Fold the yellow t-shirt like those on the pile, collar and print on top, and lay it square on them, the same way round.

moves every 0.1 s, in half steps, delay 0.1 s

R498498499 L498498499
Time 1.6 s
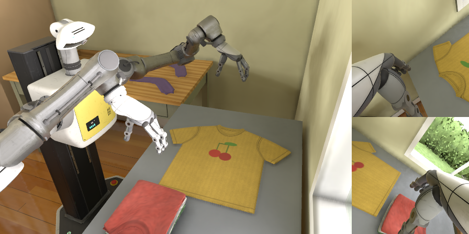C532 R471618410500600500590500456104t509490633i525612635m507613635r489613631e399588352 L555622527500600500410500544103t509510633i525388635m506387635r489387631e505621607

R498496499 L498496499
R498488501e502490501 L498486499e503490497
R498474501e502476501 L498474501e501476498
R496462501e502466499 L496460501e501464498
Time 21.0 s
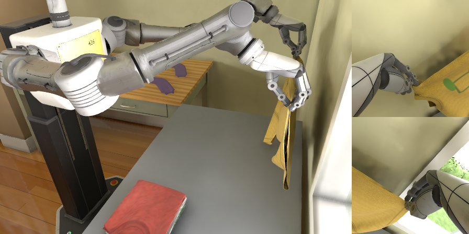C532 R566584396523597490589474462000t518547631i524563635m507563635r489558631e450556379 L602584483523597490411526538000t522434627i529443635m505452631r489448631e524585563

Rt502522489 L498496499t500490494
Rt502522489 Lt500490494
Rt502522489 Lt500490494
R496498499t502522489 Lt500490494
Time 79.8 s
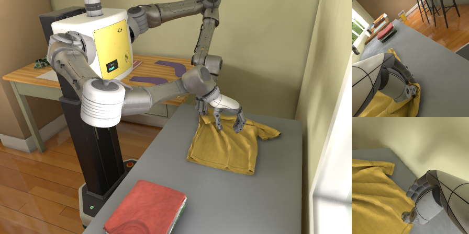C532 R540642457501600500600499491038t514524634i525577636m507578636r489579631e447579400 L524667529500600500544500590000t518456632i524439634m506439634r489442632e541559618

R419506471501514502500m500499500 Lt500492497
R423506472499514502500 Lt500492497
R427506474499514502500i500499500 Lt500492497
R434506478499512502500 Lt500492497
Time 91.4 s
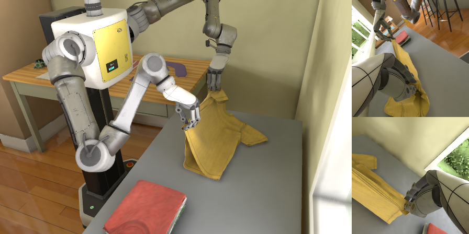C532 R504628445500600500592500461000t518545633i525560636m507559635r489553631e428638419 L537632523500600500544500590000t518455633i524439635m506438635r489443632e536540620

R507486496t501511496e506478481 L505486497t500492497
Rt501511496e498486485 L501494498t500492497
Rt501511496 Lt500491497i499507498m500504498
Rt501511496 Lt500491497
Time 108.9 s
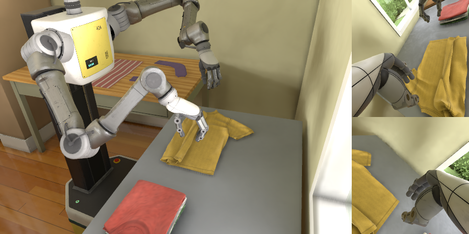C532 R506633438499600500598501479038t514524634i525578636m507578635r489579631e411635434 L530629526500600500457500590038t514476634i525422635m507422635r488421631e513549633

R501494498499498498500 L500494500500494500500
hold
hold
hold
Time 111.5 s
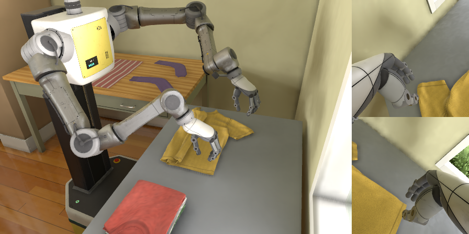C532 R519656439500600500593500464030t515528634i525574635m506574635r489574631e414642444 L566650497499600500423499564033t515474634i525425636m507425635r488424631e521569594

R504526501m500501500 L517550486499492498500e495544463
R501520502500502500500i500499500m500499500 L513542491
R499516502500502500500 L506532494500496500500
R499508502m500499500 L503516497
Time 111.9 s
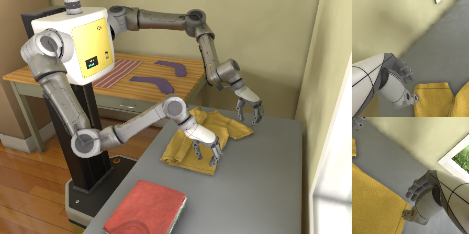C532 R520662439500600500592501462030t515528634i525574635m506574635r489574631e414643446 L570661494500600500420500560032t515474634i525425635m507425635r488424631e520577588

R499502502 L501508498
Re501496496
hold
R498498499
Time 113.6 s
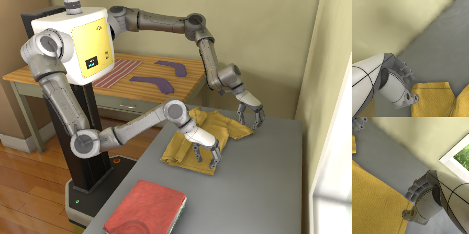C532 R520665439500600500592500461029t515528634i525573635m506573635r489574631e413644446 L571665493500600500419500559032t515474634i525425635m507425635r488424631e520580586

R496522501 L498524499
R496522501 L498524499
R496520501 L498520501
R497512503 L498512501
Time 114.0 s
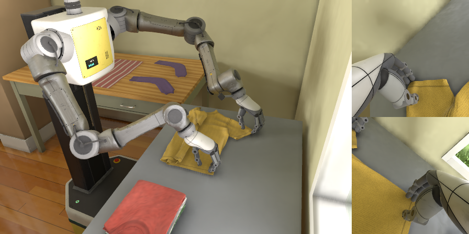C532 R519670439500600500592500461029t515528634i525573635m506573635r489574631e411645447 L571670493500600500419500559032t515474634i525425635m507425635r488424631e519584585

R498506501 L498506501
hold
hold
R498500499500502500500t500501500i500499500r500499500 Li500501500r500501500
Rt500502500r500496500 Lt500499500r500504500
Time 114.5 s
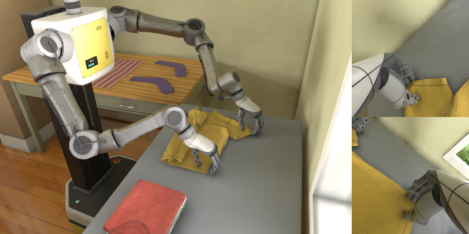C532 R519672440500600500592500461029t515528634i525573635m506573635r489574631e411646448 L571672493500600500419500559032t515474634i525425635m507425635r488424631e519586584

Rt501508498i499496499m500498499r500494500 Lt500493499i500504499m500501500r500506500
Rt501513497i499493498m500497499 Lt501487497i499506498m500503499
Rt501513496i499492498m500496499r500497500 Lt501486497i499507498m500504499r500504500
R499500502t500509498 Lt500490497i499505499m500504499
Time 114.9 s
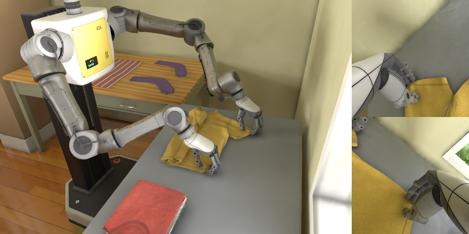C532 R519672440500600500592500461019t516535633i524569634m506571634r489569631e411646448 L571672493500600500419500559024t516468633i525429634m507426635r488429631e519586584

Rt499505499m500498500r500498500 Lt500494499i500504500r500502500
R498498501t499503500i500498500m500498500r500498500 Lt499497499m500502500r500502500
Rt499502500i500498500m500498500r500497500 Lt499497500i500503500m500502501r500502500
Rt499503499i500497500m500498500 Lt499497499m500503500r500503500
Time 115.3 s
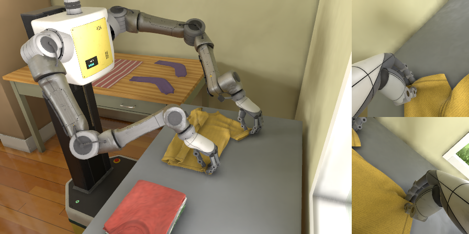C532 R519672440500600500592500461007t518543631i524564633m506569634r489567631e411646448 L571672493500600500419500559010t517459631i524434634m507430634r488431631e519586584

Rt499503499m500497500r500497500 Lt499497499i500503499
Rt499503499i500497499 Lt499497500i500503500m500503500r500503500
Rt499503500m500498500 Lt499497500
Rt499503500m500498500r500499500 Lt499497500i500502500
Rt499503499r500499500 Lt499496499i500503499m500502500r500503500
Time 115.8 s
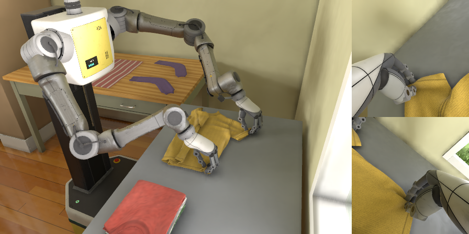C532 R519672440500600500592500461001t518545631i524561633m506565634r489563631e411646448 L571672493500600500419500559003t518456631i524438634m507435634r489436631e519586584

Rt499504499i500497500m500498500r500498500 Lt499496499m500502500
Rt499504499i500496500 Lt499496499i500504499m500502500
Rt499504499 Lt499496499m500502500r500501500
Rt500505499i499495499m500498500r500498500 Lt499496499r500501500
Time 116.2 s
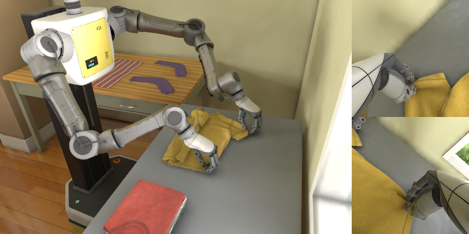C532 R519672440500600500592500461000t518546631i524561634m506563634r489561631e411646448 L571672493500600500419500559001t518455631i524439634m507436634r489438631e519586584

Rt500506498 Lt500495498i499504499m500502500r500502500
Rt500506498m500497499r500498500 Lt500495498m500502500
Rt500507498i499494498r500498500 Lt500495498i499505499
Rt500507498 Lt500494499
Rt500507498 Lt500494498
Rt500507498m500497500 Lt500493498m500502499r500501500
Rt500507498 Lt500493497i499506498m500503499r500502500
Rt500507497 L498498501t500493497
R498498501t500508497i500493498m500497499r500499500 L498496501t500493498
R498494501t500508497 L498490501t500493498
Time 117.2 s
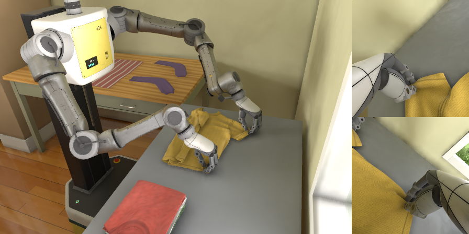C532 R519672440500600500592500461000t518546632i524561635m507561635r489558631e411646448 L571672493500600500419500559000t518455632i524439635m507439634r489442631e519586584

R498490501t500508497 L495482503500498500500t500493498
R498484501t500508497i499493498 L493472504t500492497
R496478501t500508497 L490464505500498500500t500492497e506476502
R495474503t500508497r500499500 L488458507500496500500t500492497e504470507
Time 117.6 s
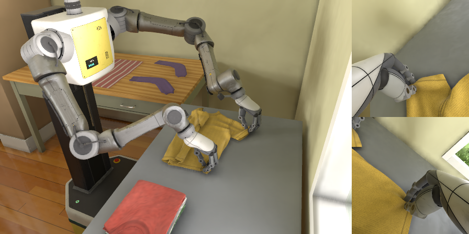C532 R519671440500600500592500461000t518546632i525560635m507561635r489557631e411646448 L571670493500600500419500558000t518455632i524439635m507439634r489442631e519584586

R493474502t500509497m500497499 L483456509500494500500t500493497e505472512
R493474504t500509497i498493497 L480456511500494500500t500493497e504474514
R491478503t500509497 L478460512500494500500t500493497e505478512
R491478503t500509497 L473464513500492500500t500492497e501476517
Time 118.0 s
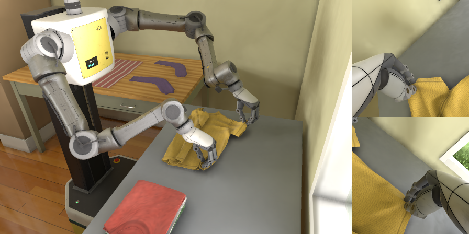C532 R518666440500600500592500461000t518545633i525560635m507559634r489556631e411645447 L568662495500600500417500556000t518455632i524439635m507439634r489442631e520578589

R491480503t500509497 L468468515499492498500t500492498
R488478505499500498500t500509497 L464466516499492498500t500492498
R486480506497500495500t500509496 L457472518499490498500t500492497
R486482504t500509496i499492497 L454472520497488495500t500492497i499507498m500503500r500501500
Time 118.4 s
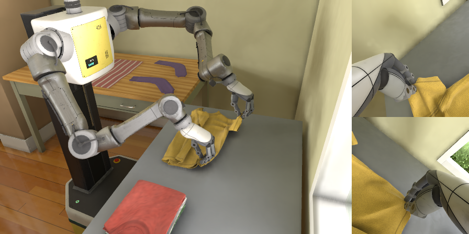C532 R516661441501600500592499461000t518546633i524561635m507559634r489556631e411644446 L562654498502600499414502551000t518455633i524439635m507439634r489442631e521573595

R486484504499500496500t500509497 L452478521498490493500t500492497
R484486504497500495500t500509497 L454484522498490493500t500492497
R482488505497500495500t500509497 L452490521497490495500t500491497i499508498m499503499r500501500e500498513
R482494505497500495500t500509497 L454494522497490495500t500491497
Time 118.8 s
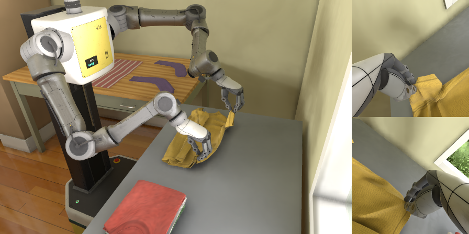C532 R514658441504600499592496461000t518546633i525560635m507559634r489556631e408646446 L554649501506600497411506545000t518455633i524440635m507439635r489443631e521573600

R483496507498500493500t500509497 L454498520498490493500t500491497m500503499
R483498507498500493500t500509496 L455504518497490491500t501490496i499508497m500504498r500501500
R481502507497500495500t500509496r500499500 L454508520497490491500t501490497
R479504506497500495500t500509496 L454512520497490491500t501489497
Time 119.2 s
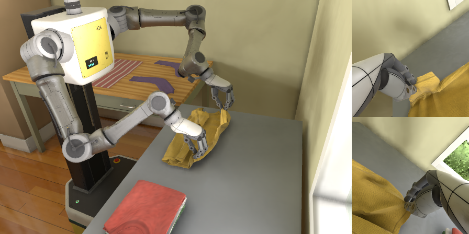C532 R510657443508600497592491461000t518546633i525561635m507559634r489556631e404648446 L544649506512599495408513537000t518455633i524440635m507440635r489444631e521574603

R479504506498500493500t500509497 L454516520497492489500t501489496m500503499e498524493
R481506507498500493500t500509497 L457518516497492489500t501489496m500504499r500501500
R481506507498500493500t500509497 L462518516498492491500t501489496i499509497
R486506506497500495500t500509497 L469516512498494493500t501489496
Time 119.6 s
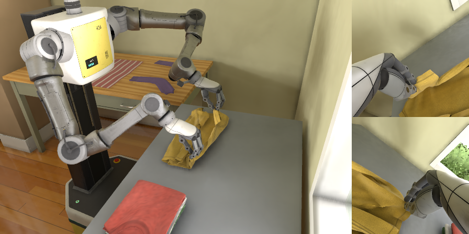C532 R507658444513599495591486461000t518546633i525561635m507559634r489555631e398651448 L535652510520598493407522530000t518455633i524440636m507440635r489445631e521579604

R488504505t500509497 L478510510500496494500t501489496
R493504504499500498500t500509497 L486508506499498496500t501489496r500501500
Rt500509496 L491504503t501489496
Rt500509496 Lt501489496
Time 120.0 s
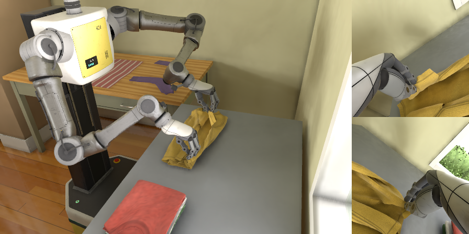C532 R505660445516599493591483461000t518546633i525561635m507559634r489555631e395653449 L531654512525597493407526527000t518455633i525441636m507441635r489446631e520584603

Rt500509497 Lt501489496
Rt500509497 Lt501489496
Rt500509497 Lt501489496
Rt500509496 Lt501489496
Rt500509496 Lt501489496
Rt500509497 L498500501t501489496
R496500501t500509497 L498502501t501489496
R493504502t500509497 L495506503t501489496
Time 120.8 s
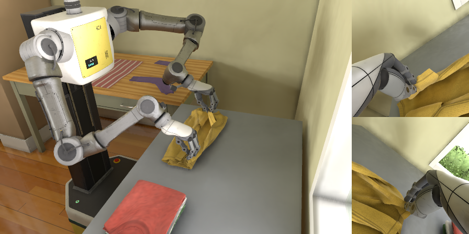C532 R505660445516599493591483461000t518546633i525561635m507559634r489555631e395653449 L531655512525597492407526527000t518455633i525441636m507441635r489447631e520584603

R493506502499500498500t500509496 L491510503500502500500t501489496
R491508503t500509496 L488514507t501489496
R490510505t500509497 L485518508500502500500t501489496
R490512505499500498500t500509497 L486520506500502500500t501489496e499510498
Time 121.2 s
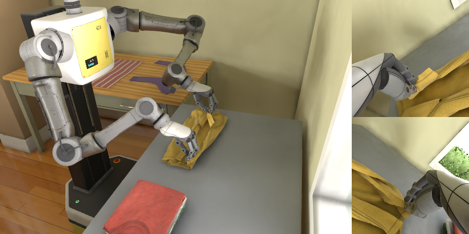C532 R504662445517598493590482461000t518546633i525561635m507559634r489555631e393654449 L529657513525597492407526528000t518455633i525441636m507441635r489447631e520586604

R488514505t500509497 L486520506500504500500t501489496
R489512503499500498500t500509496e484504497 L488516507t501489496
R491508503t500509496 L488512507t501489496
R495506503501500498500t500509497 L491510503t501489496
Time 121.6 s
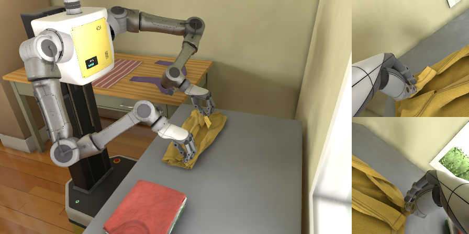C532 R502664446518598492590481461000t518546633i525561635m507559634r489555631e389655450 L527661514525597492408526529000t518455633i525441636m507441635r489447631e519588604

R497504503t500509497 L495506503t501489496
R498500501t500509497 Lt501489496
Rt500509497 Lt501489496
Rt500509497 Lt501489496
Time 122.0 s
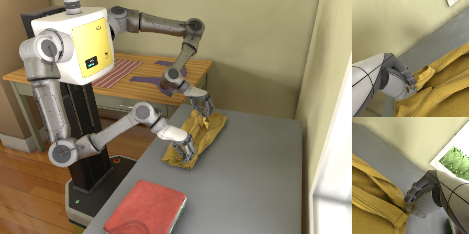C532 R501666446519598492590480461000t518546633i525561635m507559634r489555631e388656450 L526663514525597492408526529000t518455633i525441636m507441635r489447631e519590604

Rt500509496 Lt501489496
Rt500509496 Lt501489496
Rt500509497 Lt501489496
Rt500509497 L498498501t501489496
Rt500509497 L495496503t500494498i499505498m500502499r500497500
Rt500509496 L493496504t499501500i500501499m500499500r500493500
Rt500509496 L490494505t498509501i500495500m500494500r500492500
Rt500509497 L490494505t499506501i500498500m500498500r500494500
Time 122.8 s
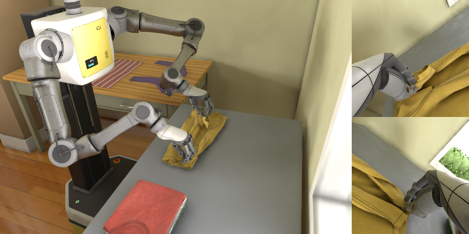C532 R501665446519598492590480461000t518546633i525561635m507559634r489555631e388656450 L525662515525597492408526529000t518456633i525441635m507440635r489444631e519590604

Rt500509497 L491494503t499508500i500494500m500495500r500494500
Rt500509497 L491496503t500502500i500498500m500499500
Rt500509496 L491496503t499504500i500495500m500495500r500494500
Rt500509496 L491494503t500502500i500498500m500498500r500497500
